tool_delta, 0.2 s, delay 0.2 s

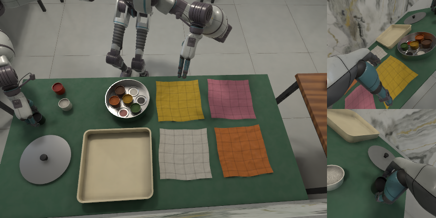R -608 1009 406, 1 100 -1, 28 -1 -96, 31, tips 21 21 153, 22 92 154, 9 54 83. L 149 840 653, 0 100 0, 22 0 98, 119, tips 21 13 152, 30 -130 154, 6 -130 154. Base. Camera 1850, 5 90 42, 100 -5 0

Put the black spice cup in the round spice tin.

R501500469500500500485t501513498i501488498m500502496 L500500500
